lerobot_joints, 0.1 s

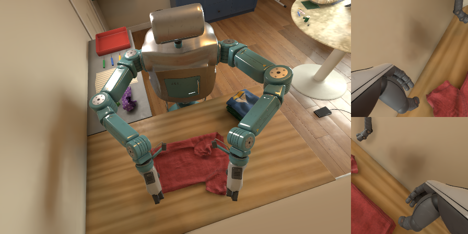R joints 106 25 -86 72 64 -61 40, 724 -114 92, 5 1 -100, 97 24 5, 36, tips 15 22 124, 21 72 125, 4 72 125. L joints 118 31 -107 78 71 -51 50, 721 167 92, 7 0 -100, -99 13 -7, 27, tips 16 -27 123, 21 -68 124, 4 -70 124. Torso joints 151. Base. Camera 854 36 818, -55 -9 -83, 1 99 -12
{"right_j1.pos": 106.0, "right_j2.pos": 24.8, "right_j3.pos": -86.4, "right_j4.pos": 72.3, "right_j5.pos": 64.3, "right_j6.pos": -60.7, "right_j7.pos": 39.5, "right_grip.pos": 37, "right_thumb_x.pos": 15.1, "right_thumb_y.pos": 21.8, "right_thumb_z.pos": 124.0, "right_index_x.pos": 20.8, "right_index_y.pos": 72.2, "right_index_z.pos": 125.1, "right_middle_x.pos": 4.2, "right_middle_y.pos": 72.5, "right_middle_z.pos": 125.4, "left_j1.pos": 117.9, "left_j2.pos": 30.9, "left_j3.pos": -106.6, "left_j4.pos": 78.0, "left_j5.pos": 71.3, "left_j6.pos": -51.5, "left_j7.pos": 49.9, "left_grip.pos": 28, "left_thumb_x.pos": 15.6, "left_thumb_y.pos": -27.3, "left_thumb_z.pos": 122.8, "left_index_x.pos": 21.1, "left_index_y.pos": -67.6, "left_index_z.pos": 124.4, "left_middle_x.pos": 4.3, "left_middle_y.pos": -70.4, "left_middle_z.pos": 124.2, "t1.pos": 150.9, "forward.pos": 0.0, "left.pos": 0.0, "turn_left.pos": 0.0}

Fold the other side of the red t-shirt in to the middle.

{"right_j1.pos": 104.4, "right_j2.pos": 25.3, "right_j3.pos": -86.9, "right_j4.pos": 73.6, "right_j5.pos": 63.6, "right_j6.pos": -61.5, "right_j7.pos": 41.3, "right_grip.pos": 38, "right_thumb_x.pos": 15.0, "right_thumb_y.pos": 21.9, "right_thumb_z.pos": 124.0, "right_index_x.pos": 21.1, "right_index_y.pos": 71.8, "right_index_z.pos": 124.7, "right_middle_x.pos": 4.2, "right_middle_y.pos": 72.6, "right_middle_z.pos": 125.4, "left_j1.pos": 115.4, "left_j2.pos": 27.5, "left_j3.pos": -106.1, "left_j4.pos": 74.5, "left_j5.pos": 72.5, "left_j6.pos": -51.3, "left_j7.pos": 48.4, "left_grip.pos": 37, "left_thumb_x.pos": 15.3, "left_thumb_y.pos": -21.4, "left_thumb_z.pos": 124.6, "left_index_x.pos": 21.1, "left_index_y.pos": -72.0, "left_index_z.pos": 126.0, "left_middle_x.pos": 4.2, "left_middle_y.pos": -72.0, "left_middle_z.pos": 125.8, "t1.pos": 150.9, "forward.pos": 0.0, "left.pos": 0.0, "turn_left.pos": 0.0}
